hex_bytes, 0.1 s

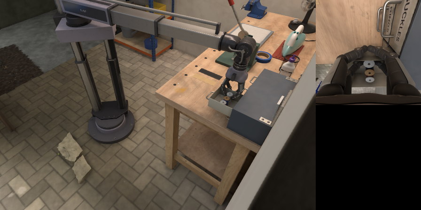R 338 711 766, -5 100 -6, 77 0 -64, 0, tips 18 -8 146, 18 5 146, -18 16 146, -18 -13 146. Camera 820, -2 71 70, 100 3 0

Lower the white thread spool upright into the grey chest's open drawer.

800800800800800800FFF8007D680680083480F8008218038007D3802
